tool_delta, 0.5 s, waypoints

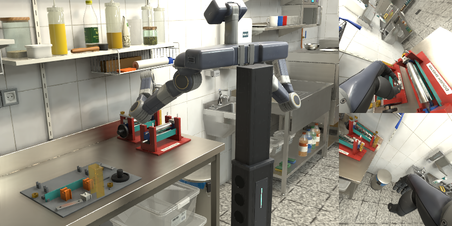R 512 407 2097, 0 100 0, -56 0 83, 39, tips 15 20 125, 21 74 125, 4 75 126, -12 74 122, -28 76 109. L -97 525 2056, -18 98 10, -50 -1 -86, 4, tips 15 -34 124, 15 -61 126, 7 -45 63, -10 -43 56, -22 -42 51. Base. Camera 768, -1 26 97, 100 3 0

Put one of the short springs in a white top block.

R500500500500500500501t500500500i500500500m500500500r500500500l500500500 L531380498503499514496t502486495i502514495m500500500r500500500l501501500 B500500500
